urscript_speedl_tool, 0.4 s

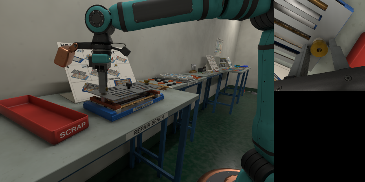R -119 121 493, 1 100 -1, 6 -1 -100, 36. Camera 217, 1 25 97, 100 -3 0

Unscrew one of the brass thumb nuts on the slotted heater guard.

speedl(in_tool([0.002, 0.000, 0.000, 0.01, -0.01, 2.01]), a=5)
rq_move(172)
